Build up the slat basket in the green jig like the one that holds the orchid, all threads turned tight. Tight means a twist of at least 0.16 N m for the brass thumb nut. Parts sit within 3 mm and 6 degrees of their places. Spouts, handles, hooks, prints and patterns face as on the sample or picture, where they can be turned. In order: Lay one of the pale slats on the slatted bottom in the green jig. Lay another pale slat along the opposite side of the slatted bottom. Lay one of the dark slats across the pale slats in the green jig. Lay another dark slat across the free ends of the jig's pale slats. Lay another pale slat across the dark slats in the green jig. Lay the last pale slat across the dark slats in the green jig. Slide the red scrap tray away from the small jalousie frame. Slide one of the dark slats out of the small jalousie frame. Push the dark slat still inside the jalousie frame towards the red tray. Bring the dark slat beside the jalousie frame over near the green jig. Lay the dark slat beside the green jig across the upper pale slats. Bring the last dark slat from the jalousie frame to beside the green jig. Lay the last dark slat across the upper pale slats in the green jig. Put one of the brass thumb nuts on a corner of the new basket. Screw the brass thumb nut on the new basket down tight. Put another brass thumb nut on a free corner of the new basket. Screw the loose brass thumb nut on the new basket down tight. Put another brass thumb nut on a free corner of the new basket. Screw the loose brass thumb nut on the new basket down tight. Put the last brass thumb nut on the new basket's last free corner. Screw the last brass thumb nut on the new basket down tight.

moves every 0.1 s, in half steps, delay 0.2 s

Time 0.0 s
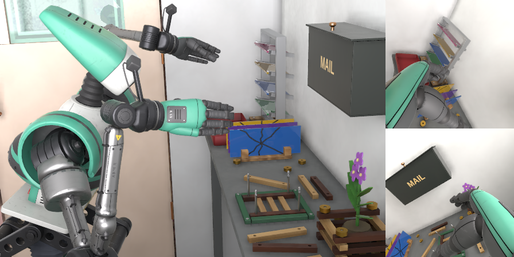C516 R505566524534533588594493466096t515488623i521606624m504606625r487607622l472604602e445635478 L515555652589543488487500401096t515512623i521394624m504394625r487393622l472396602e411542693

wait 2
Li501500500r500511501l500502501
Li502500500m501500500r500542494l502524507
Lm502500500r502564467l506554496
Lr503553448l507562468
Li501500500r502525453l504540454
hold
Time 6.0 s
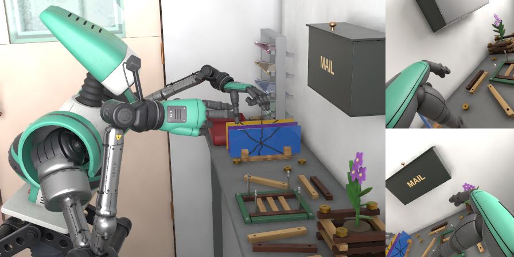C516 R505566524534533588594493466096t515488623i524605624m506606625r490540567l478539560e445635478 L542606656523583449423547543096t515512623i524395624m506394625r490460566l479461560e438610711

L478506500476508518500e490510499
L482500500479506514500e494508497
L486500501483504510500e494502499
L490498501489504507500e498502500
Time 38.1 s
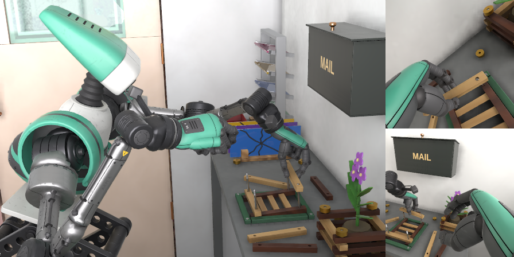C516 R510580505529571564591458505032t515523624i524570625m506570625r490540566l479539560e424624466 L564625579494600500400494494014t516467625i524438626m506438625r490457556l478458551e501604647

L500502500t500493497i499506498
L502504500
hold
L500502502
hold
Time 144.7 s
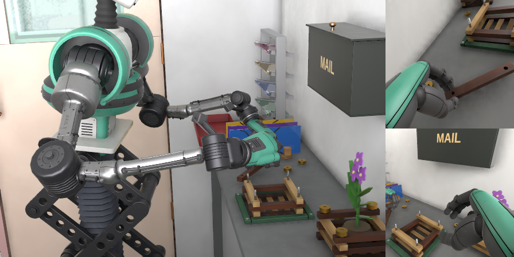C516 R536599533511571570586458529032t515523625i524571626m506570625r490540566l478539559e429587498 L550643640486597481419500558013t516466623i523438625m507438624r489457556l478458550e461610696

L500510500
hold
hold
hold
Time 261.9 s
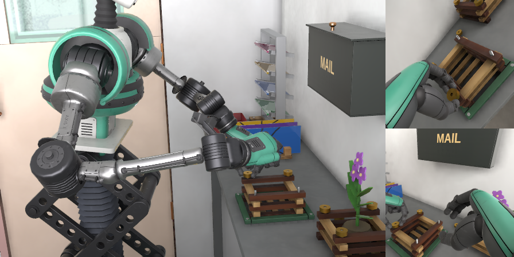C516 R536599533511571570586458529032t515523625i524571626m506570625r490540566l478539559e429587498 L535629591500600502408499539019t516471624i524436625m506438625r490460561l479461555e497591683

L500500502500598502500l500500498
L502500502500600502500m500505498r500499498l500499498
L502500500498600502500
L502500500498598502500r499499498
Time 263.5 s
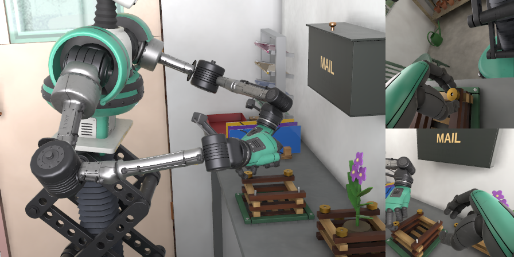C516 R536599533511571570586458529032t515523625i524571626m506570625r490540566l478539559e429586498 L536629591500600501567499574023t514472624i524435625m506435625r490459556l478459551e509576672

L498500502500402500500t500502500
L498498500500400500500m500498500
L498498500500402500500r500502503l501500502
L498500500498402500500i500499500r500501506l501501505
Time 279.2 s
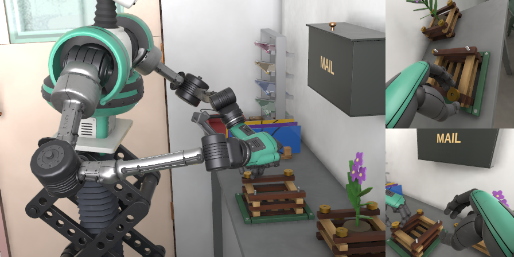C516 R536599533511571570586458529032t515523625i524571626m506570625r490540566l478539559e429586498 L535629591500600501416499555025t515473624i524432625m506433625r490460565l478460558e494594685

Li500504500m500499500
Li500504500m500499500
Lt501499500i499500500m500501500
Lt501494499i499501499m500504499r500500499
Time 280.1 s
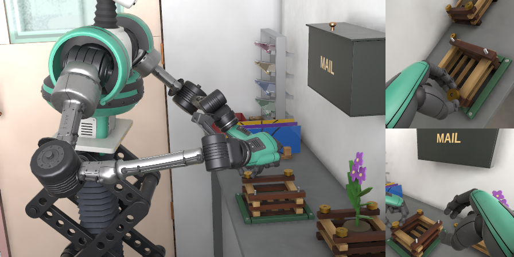C516 R536599533511571570586458529032t515523625i524571626m506570625r490540566l478539559e429586498 L535629591500600501406499535019t515470624i524437625m507436626r490460564l479460558e493596682

L500500502500594500500t500493498r500500497l500500498
L500500502500606502500t499491498i499504499m500505498r500500497l500500498
L500500502498608502500t500490498i499505499m499506498l500499498
L502500502498606502500r500499497l500499498
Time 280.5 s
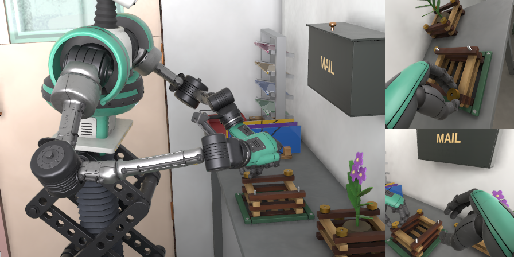C516 R536599533511571570586458529032t515523625i524571626m506570625r490540566l478539559e429586498 L535630592500600502438498579018t516470624i524437625m507436625r490460560l479460555e497589691

L502500502498604502500l500499498
L502500500500606502500t499491497m500506498l500499498
L504500501500608502500
L502500500498608502500r500499499l500499499
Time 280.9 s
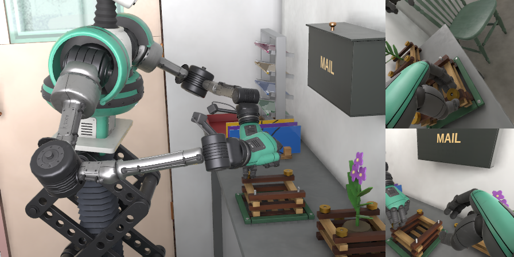C516 R536599533511571570586458529032t515523625i524571626m506570625r490540566l478539559e429586498 L535629592500600502511498599018t516469624i524437625m506436625r490459557l478459552e503582687

L502500500498598502500
L502498500500580500500t499494499i499504499m500504499
L502498498502550500500t500498500i500501500m500501500
L500500498502514500500t500501500i500499500m500499500r500501501
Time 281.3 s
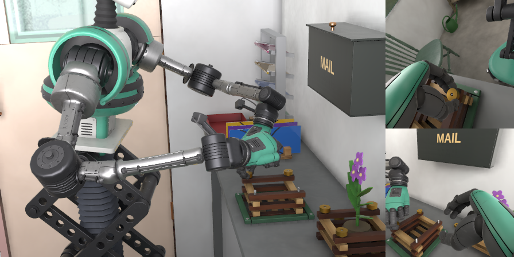C516 R536599533511571570586458529032t515523625i524571626m506570625r490540566l478539559e429586498 L535629592500600500574500567018t516470624i524437625m506436625r490459556l478458551e508578670

L500500500500468500500t500501500i500498500m500498500
L500500500500430498500t500501500i500498500m500498500e488520571
L500500502500406500500t500502500i500497500m500497500
L500500502500396500500t500503500i500497500m500497500
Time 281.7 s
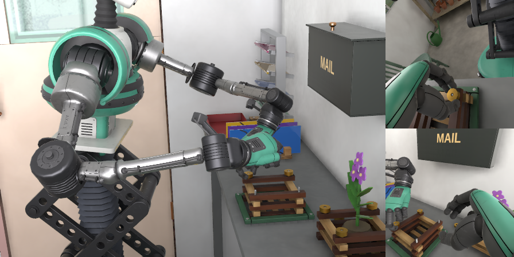C516 R536599533511571570586458529032t515523625i524571626m506570625r490540566l478539559e429587498 L536629591500600501573499569021t516472624i524435625m506435625r491460557l478458551e507579674

L498498500498392500500
L496498499498394498500i500498500r500500502l500500502
L496500499498394500500r499499505l501502505e463534535
L498500500500390500500t499501500r500500505l501503504
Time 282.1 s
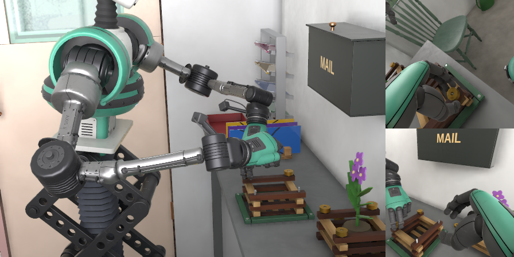C516 R536599533511571570586458529032t515523625i524571626m506570625r490540566l478539559e429587498 L536630592500600502496498600028t516474624i524432626m506432625r491460557l478458551e501583690

L500500500500388500500l501502505
L500498498500390498500t499498500i500503500m500503500r500501505l500501504
L500500498500400498500t500495500i500506500m500505500
L500500500500416498500m500505500l500500502
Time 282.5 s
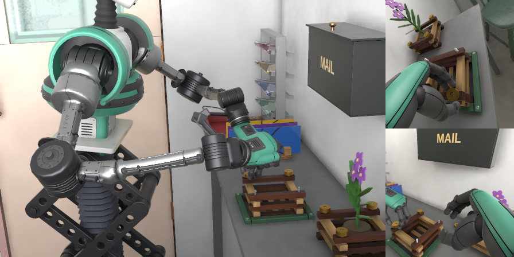C516 R536599533511571570586458529032t515523625i524571626m506570625r490540566l478539559e429587498 L535630592499600501426499567028t515475624i524432626m506432625r490460563l479461558e495592689

L500500500502450498500t500496500i500506500m500505500
Lt500501500m500506500
L500500502t501496499i499502499m500502499
Lt501491498i499503499m500503498r500499498l500500498
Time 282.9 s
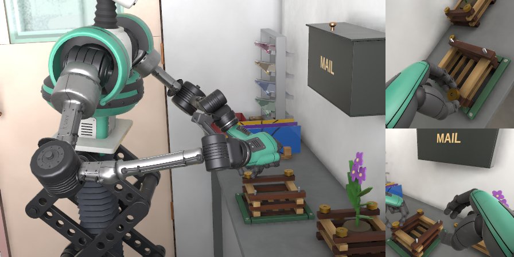C516 R536599533511571570586458529032t515523625i524571626m506570625r490540566l478539559e429587498 L535629591501600501406500534020t514472625i524437626m506436626r490460566l479461559e493597682

Lt502487496i499504498m500504497r500500497l501500497
L498500500500514502500t501488497
L500500500500546502500t501488497i499507498m500506498r500500497l501499497
L500500500500576500500r500500497
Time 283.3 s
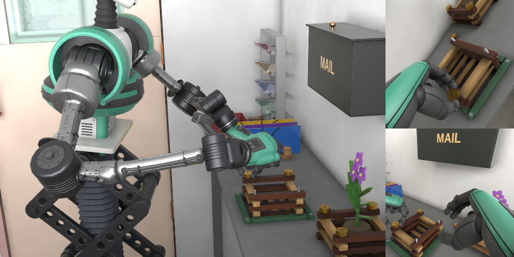C516 R536599533511571570586458529032t515523625i524571626m506570625r490540566l478539559e429587498 L535630591500600501406500535018t515470624i524437625m506437625r490460564l479461557e493596682

L500500502500596500500l500500498
L500500502500606502500r500500497l500500498
L500500502500610502500
L500500502498610502500t501489497r500499497l500499498
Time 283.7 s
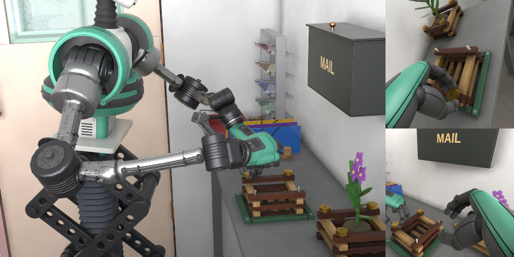C516 R536599533511571570586458529032t515523625i524571626m506570625r490540566l478539559e429587498 L535630591500600502440499580018t515470624i524437625m506437625r490460561l479460555e496589691

L500500502498610502500
L500500500500612502500
L500500500500612502500r500499498l500499498
L500500500500606502500
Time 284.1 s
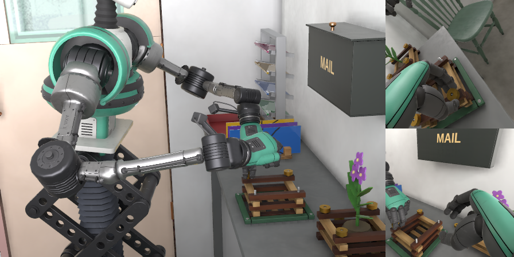C516 R536599533511571570586458529032t515523625i524571626m506570625r490540566l478539559e429587498 L535629592501600502526498597018t515470624i524438625m506437625r490459558l479459552e503582685

L500500498500594502500
L498500500500570500500t500494499i499503499m500503499
L500498500500538500500t500499500i500501500m500501500r500500501l500500501
L500498500500500500500t500501500i500499500m500499500
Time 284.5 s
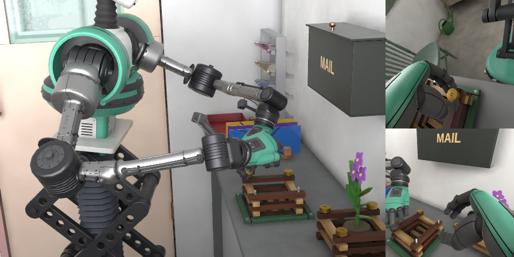C516 R536599533511571570586458529032t515523625i524571626m506570625r490540566l478539559e429587498 L535629591500600501580500560018t515471624i524438625m506437625r490459556l478458551e508578669

L500500500500460500500t500501500i500498500m500498500
L500500502500432498500t500502500i500498500m500497500
L500500502500414498500t500502500i500497500m500497500e481520582
L500500500500406500500i500496500m500496500
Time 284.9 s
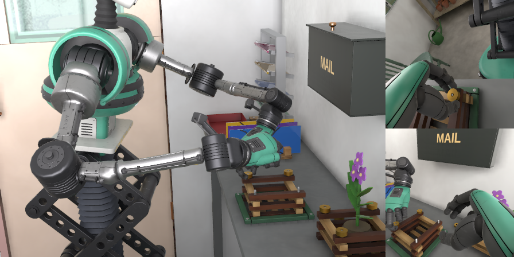C516 R536599533511571570586458529032t515523625i524571626m506570625r490540566l478539559e429587498 L535629591500600501571499570022t515473625i524436626m506436626r490459557l478458552e507580674

L500500500498404500500
L498500500498404500500i500497500r500500502l501501502
L498500500500404500500l501502504
L498500500500404500500r500501506l500500503
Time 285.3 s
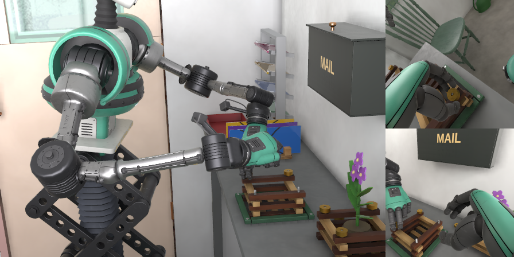C516 R536599533511571570586458529032t515523625i524571626m506570625r490540566l478539559e429587498 L536630591500600501511499599028t515475625i524432626m506431626r490459557l478458552e501583689

L498498500500404500500i499500500l500501504
L498500500500404500500r499500504l500501504
L500500498500404498500r500500502
L500500498500408498500t500494500i500506500m500506500r500500503l500501502
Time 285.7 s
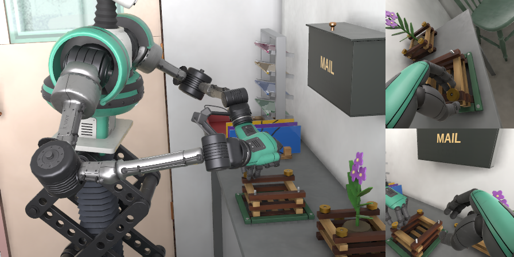C516 R536599533511571570586458529032t515523625i524571626m506570625r490540566l478539559e429587498 L535630592499600501445499583029t515475625i524431626m506431626r491460563l478460556e497589691

L500498500500416498500
L498500500502438500500i500506500m500506500
L500500500502468500500t500500499i500506500m500506500
Lt501496499i500503499m500503499
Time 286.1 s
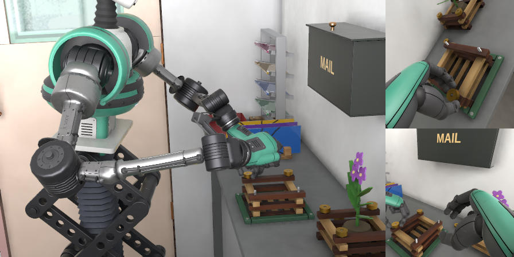C516 R536599533511571570586458529032t515523625i524571626m506570625r490540566l478539559e429587498 L535629591500600500406500535021t514471625i524436626m506435626r490460566l478461559e494596682

Lt502491498i499504499m500504498r500500498l501499499
L498502502t503485497i499504498m500505497r500500497l501499497
L498500502502500500500
L500500502502504500500t502485496i499507498m499507497r500500497
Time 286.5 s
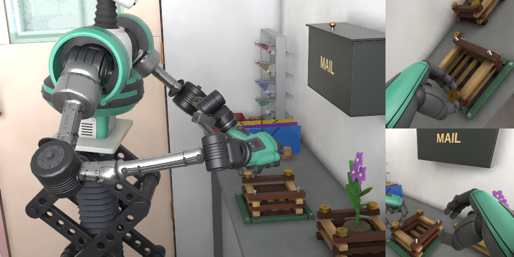C516 R536599533511571570586458529032t515523625i524571626m506570625r490540566l478539559e429587498 L535630591500600500404500527019t514471625i524437626m506437626r490460565l479461559e493596680

L500500500500526500500t502481494i498510497m499510496r500500497l500500498
L500500500500556500500i498511497l500500498e510476544
L500500502500580502500t502481494r500500497l500499498
L500500502500592502500r500500497l501499498
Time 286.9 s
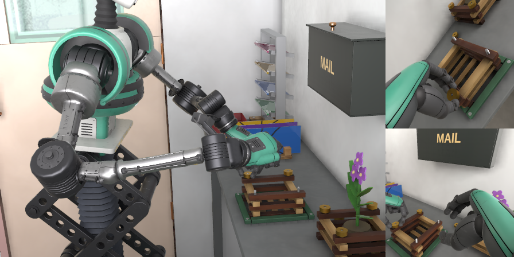C516 R536599533511571570586458529032t515523625i524571626m506570625r490540566l478539559e429587498 L535630591500600501411500545017t515470624i524437626m506438625r490460561l479460555e494594685

L500500502500598502500l500499498
L500500502500600500500r500499497l500499498
L500500502498600502500
L502500502498600502500
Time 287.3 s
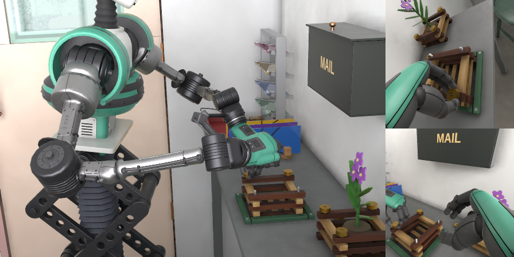C516 R536599533511571570586458529032t515523625i524571626m506570625r490540566l478539559e429587498 L535630592500600502453498588017t516469624i524437626m506438625r491460559l479459553e499585693

L502500500500600502500t500481494r499499499l500499499
L500500500500600502500
L500500500500590502500
L500500500500578502500r500499499
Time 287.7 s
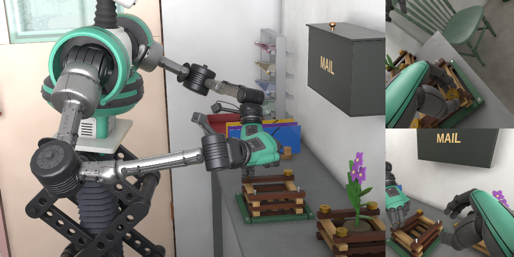C516 R536599533511571570586458529032t515523625i524571626m506570625r490540566l478539559e429587498 L535629592500600502523498597017t516469624i524437626m506438625r490458557l478458551e504581685

L500500500500548500500t499483494m500508497
L500498500500518500500t498485495i499510497m500507497r500499499
L500498500500504500500t498486496i499509497m500506498
Lt498484495i499510497m500507497
